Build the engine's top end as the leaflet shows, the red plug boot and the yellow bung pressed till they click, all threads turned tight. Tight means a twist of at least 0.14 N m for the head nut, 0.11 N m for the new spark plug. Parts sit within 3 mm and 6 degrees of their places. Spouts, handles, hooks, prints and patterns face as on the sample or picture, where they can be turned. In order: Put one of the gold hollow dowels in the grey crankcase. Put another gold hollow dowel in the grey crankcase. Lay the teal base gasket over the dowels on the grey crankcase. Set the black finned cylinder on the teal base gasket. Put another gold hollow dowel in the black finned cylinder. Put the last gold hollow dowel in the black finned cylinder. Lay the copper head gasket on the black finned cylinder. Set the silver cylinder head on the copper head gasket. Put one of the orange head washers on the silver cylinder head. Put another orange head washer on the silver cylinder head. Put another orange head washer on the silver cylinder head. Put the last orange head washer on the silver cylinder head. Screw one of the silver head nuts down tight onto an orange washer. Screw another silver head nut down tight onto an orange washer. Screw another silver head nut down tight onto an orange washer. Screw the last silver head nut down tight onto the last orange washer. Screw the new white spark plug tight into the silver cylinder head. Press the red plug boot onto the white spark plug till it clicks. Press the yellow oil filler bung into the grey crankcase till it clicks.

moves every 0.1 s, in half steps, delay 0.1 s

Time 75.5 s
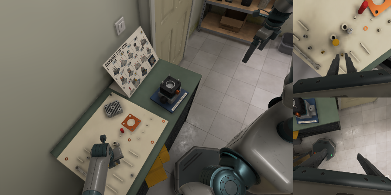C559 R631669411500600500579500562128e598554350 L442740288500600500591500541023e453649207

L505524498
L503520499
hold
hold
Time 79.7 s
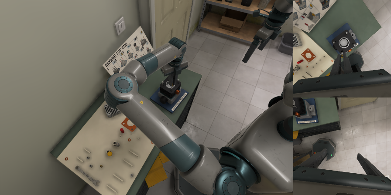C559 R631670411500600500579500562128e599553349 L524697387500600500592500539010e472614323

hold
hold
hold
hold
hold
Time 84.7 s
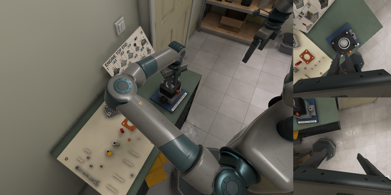C559 R631670411500600500579500562128e599553349 L524697387500600500592500538022e471615322

L447432443
L426472425
L414504413
L408528408
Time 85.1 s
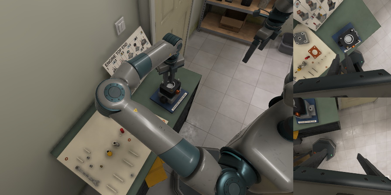C559 R631670411500600500579500562128e599553349 L514684377500600500592500539022e463608306

L411540407e437532397
L412544409e444534396
L413546410
L413544410
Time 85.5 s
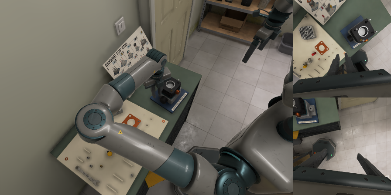C559 R631669411500600500579500562128e599553349 L499689363500600500592500539022e454612291

L412546409
L412546409
L413546410499498502500e473544389
L413544410e481538386
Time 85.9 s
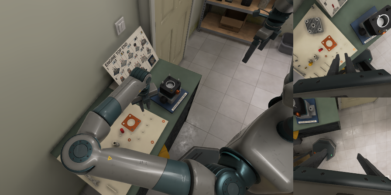C559 R631669411500600500579500562128e599553349 L481699345500600500592500539022e445623266

L413544410
L413544410
L413546412
L413544412
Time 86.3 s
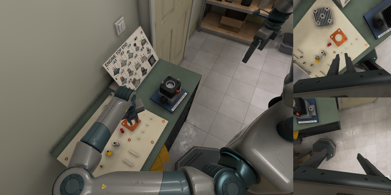C559 R631669411500600500579500562128e599553349 L468706332500600500592500540022e444628251

L413544412e510540401
L413544410500498500500e515538404
L415544411e518536412
L415544411e521536415
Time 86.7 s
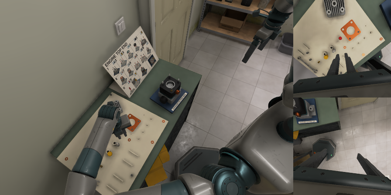C559 R631669411500600500579500562128e599553349 L452714316500600500592499540022e445636232

L414544413
L414544415
L417546416
L424546421
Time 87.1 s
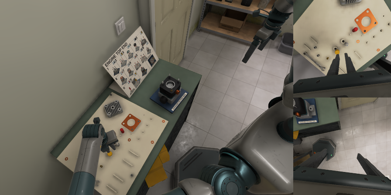C559 R631669411500600500579500562128e599553350 L436723301501600501591499540022e449643217

L432548427
L443550441
L455552453
L473550472
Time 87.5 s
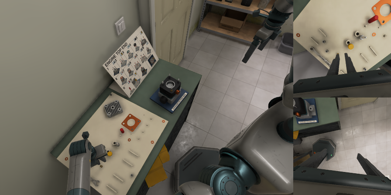C559 R631669411500600500579500562128e599553350 L422733287501600501591499540022e452648209

L489542486
L499526497
hold
L504500500499498502500
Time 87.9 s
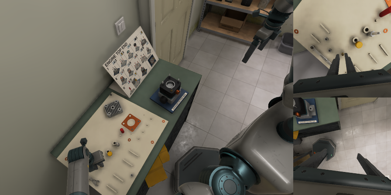C559 R631669411500600500579500562128e599553350 L419740284501600500591499540022e452649209

hold
L503498499
hold
L502508501
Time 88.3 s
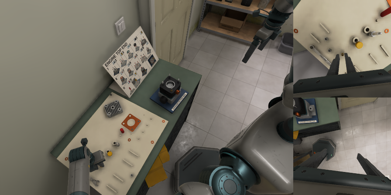C559 R631669411500600500579500562128e599553350 L419740284500600500591500541022e452649209

L504518500
L504522500
L504518500
L504510502
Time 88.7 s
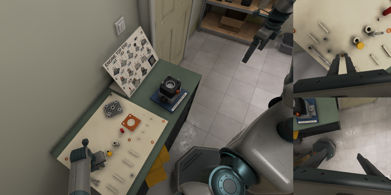C559 R631669411500600500579500562128e599553350 L420743285500600500591500541022e452649210

hold
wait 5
L504496502
hold
hold
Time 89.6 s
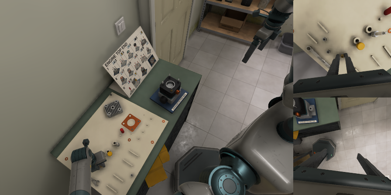C559 R631669411500600500579500562128e599553350 L420744285500600500591500541022e452649211

hold
L503496499500500500478
hold
hold
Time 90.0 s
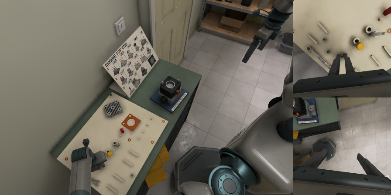C559 R631669411500600500579500562128e599553350 L420744285500600500591500541010e452649211

hold
L503494499
L504482502
L508464506
L524440524e499484506
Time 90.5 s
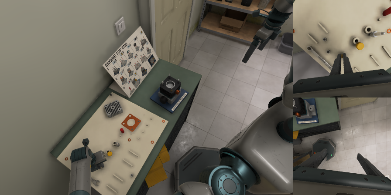C559 R631669411500600500579500562128e599553350 L420742285500600500591500541010e452649210

L540424547e493478516
L558416570500502500500e484470539
L569420584
L578426590
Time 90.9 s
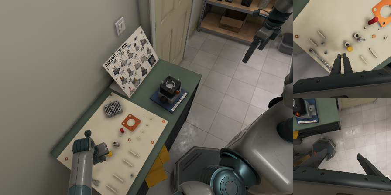C559 R631670411500600500579500562128e599554350 L428729295500600500591500541010e450645215

L579430593
L582438594
L583442597
L584448600e479458600
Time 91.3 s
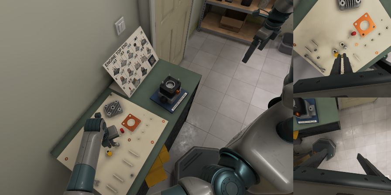C559 R631669411500600500579500562128e598554349 L442718312500600500591500541010e446639228

L585450602e483454606
L585456602e487454611
L587460603e493462618
L587464603e499460618
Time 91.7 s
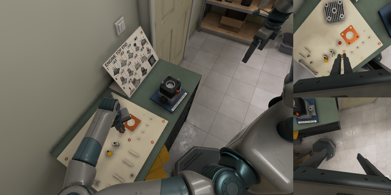C559 R631669411500600500579500562128e598553350 L456710330500600500591500541010e443631247

L587464603
L587466603
L589468604500502500500
L589472604
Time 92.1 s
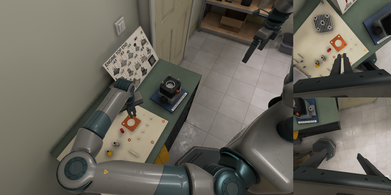C559 R631669411500600500579500562128e598553349 L469705346500600500591500541010e444626263

L589474604e532476629
L588474606e539474623
L588476606e546476622
L589476604e551480620
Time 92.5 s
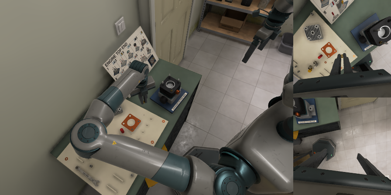C559 R631669411500600500579500562128e598553349 L485701365500600499592500540010e449621286

L589476604e556486618
L589476604e563488614
L586476605503502499500e569492610
L587476603
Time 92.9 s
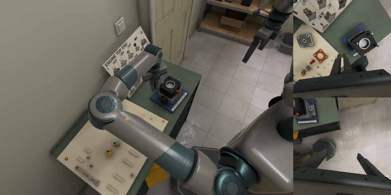C559 R631670411500600500579500562128e599553349 L500697383500600499592500540010e459617307

L585476602
L582482596502500501500
L576486589
L565500575
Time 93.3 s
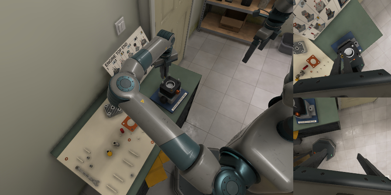C559 R631670411500600500579500562128e598553349 L516693403500600499592500539010e476617329

L552512561
L532526536
L514530517
L502522501
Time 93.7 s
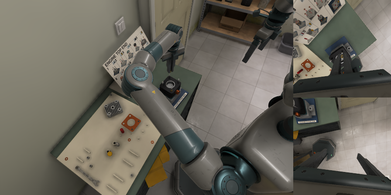C559 R631670411500600500579500562128e598553349 L523696412500600499592500539010e484619336

hold
L500502496
hold
hold
hold
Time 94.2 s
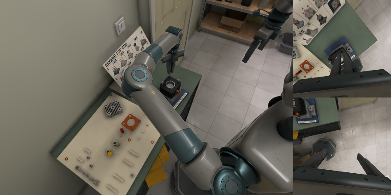C559 R631670411500600500579500562128e599553349 L523698412500600500592500539010e484621337

hold
L498498495
hold
hold
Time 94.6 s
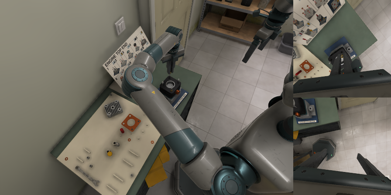C559 R631670411500600500579500562128e599553349 L523698412500600500592500539010e483621337

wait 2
L501504498
L501508498
L499514497
L499512497
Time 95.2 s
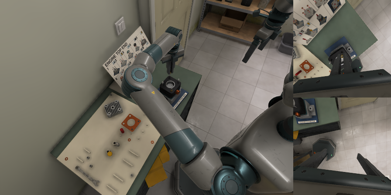C559 R631670411500600500579500562128e599553349 L523699412500600500592500539010e483621337

L500512496
L502510496
hold
hold
